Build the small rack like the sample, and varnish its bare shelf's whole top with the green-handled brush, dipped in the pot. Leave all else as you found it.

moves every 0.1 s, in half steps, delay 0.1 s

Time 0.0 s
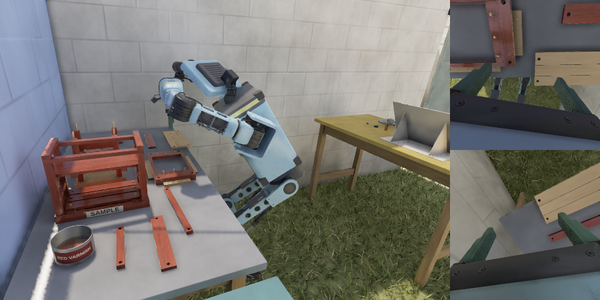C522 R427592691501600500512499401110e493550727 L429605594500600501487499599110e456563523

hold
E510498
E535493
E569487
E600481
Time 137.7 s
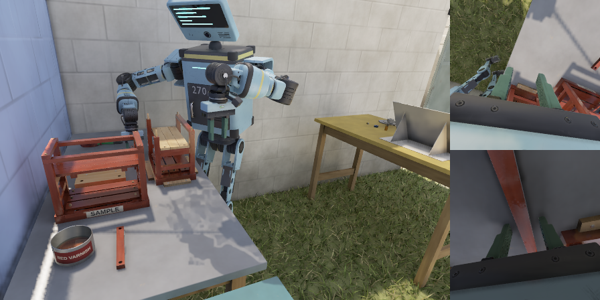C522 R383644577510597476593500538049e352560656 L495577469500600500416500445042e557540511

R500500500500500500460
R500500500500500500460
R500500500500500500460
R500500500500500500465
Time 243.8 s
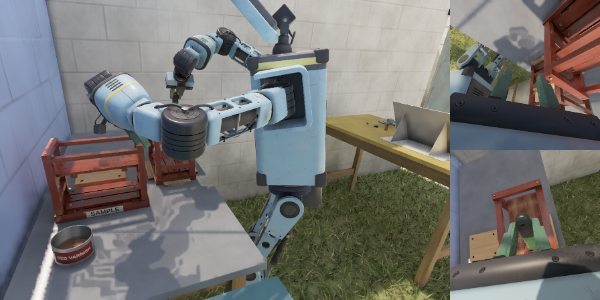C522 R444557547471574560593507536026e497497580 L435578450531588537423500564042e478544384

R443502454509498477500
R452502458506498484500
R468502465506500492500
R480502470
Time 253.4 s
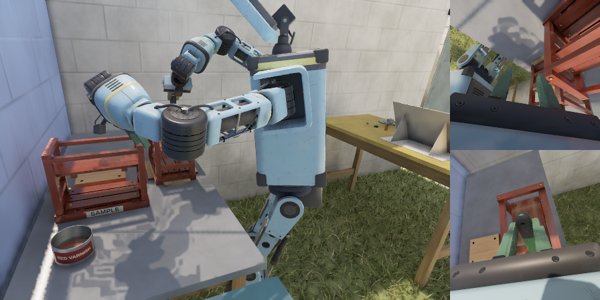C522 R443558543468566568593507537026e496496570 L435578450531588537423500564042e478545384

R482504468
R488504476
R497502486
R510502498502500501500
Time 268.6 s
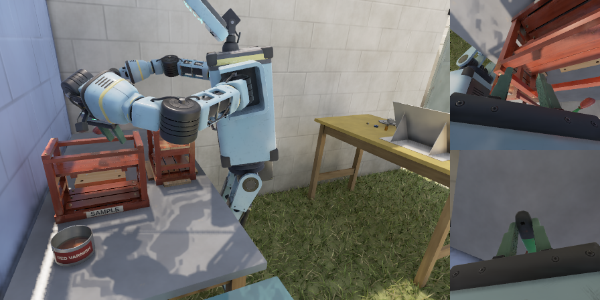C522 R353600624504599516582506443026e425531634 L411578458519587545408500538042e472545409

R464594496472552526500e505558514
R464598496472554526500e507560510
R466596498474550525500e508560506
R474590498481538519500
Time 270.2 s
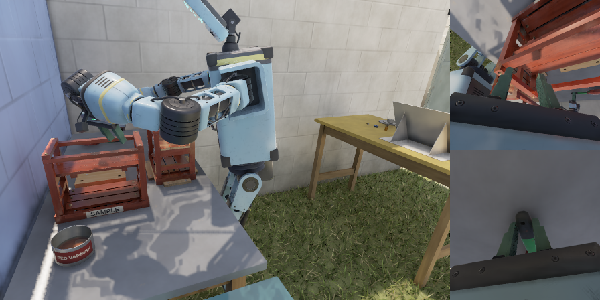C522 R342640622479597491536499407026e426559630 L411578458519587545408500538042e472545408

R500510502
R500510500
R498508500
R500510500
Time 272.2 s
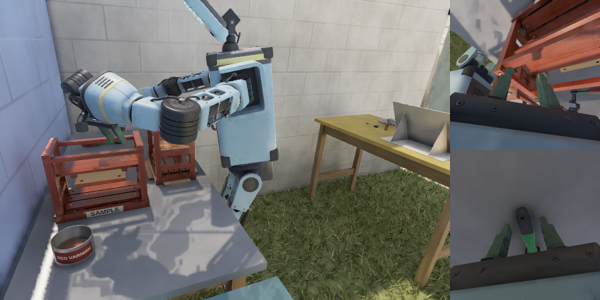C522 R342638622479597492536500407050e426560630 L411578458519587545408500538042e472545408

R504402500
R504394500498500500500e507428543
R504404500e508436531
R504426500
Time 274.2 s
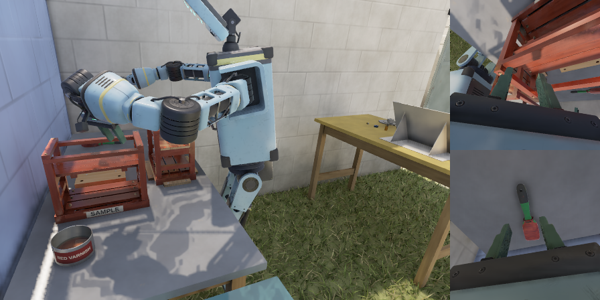C522 R344608623479597491536499407050e429538644 L411578458519587545408500538042e472545409

hold
hold
hold
hold
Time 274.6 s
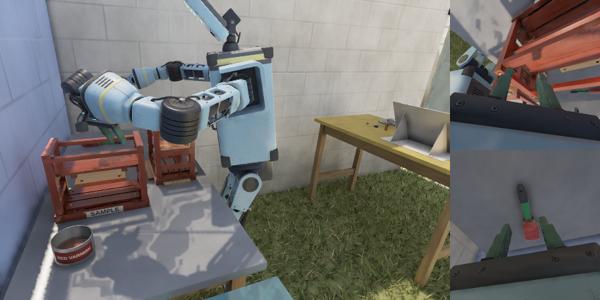C522 R344608623479597491536499407050e429538644 L411578458519587545408500538042e472545409

done
